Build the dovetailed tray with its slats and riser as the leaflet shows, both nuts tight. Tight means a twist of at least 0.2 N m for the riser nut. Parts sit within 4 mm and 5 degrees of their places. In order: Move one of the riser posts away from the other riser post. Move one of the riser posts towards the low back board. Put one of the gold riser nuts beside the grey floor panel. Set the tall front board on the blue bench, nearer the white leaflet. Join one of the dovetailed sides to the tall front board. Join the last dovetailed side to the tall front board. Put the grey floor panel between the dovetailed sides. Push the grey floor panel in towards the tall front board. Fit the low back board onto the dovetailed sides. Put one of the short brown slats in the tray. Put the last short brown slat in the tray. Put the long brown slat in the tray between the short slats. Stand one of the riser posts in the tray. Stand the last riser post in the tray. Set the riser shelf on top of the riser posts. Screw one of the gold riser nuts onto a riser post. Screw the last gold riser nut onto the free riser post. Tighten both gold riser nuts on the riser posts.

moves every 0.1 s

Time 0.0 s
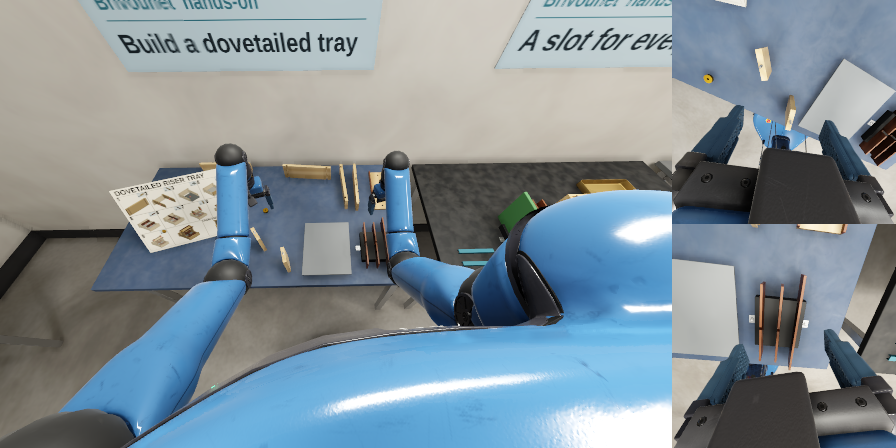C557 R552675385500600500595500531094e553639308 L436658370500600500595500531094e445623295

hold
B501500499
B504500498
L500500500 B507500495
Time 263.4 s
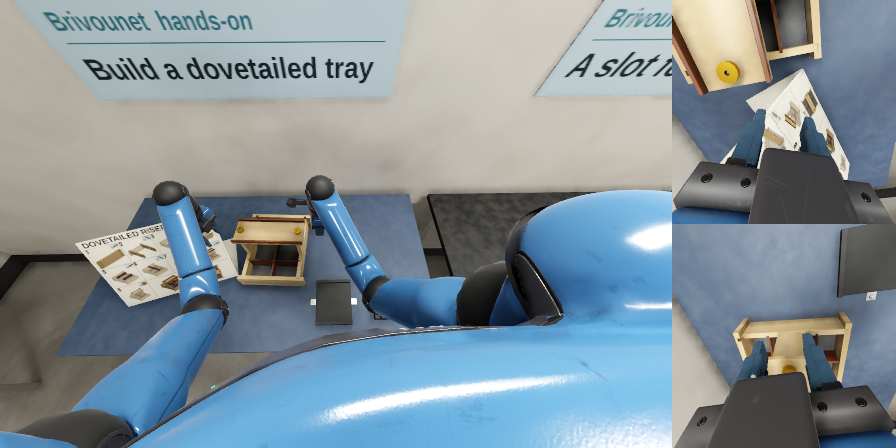C557 R491668359493599510504511401044e536644292 L400668347501600500461501408044e431634277

done
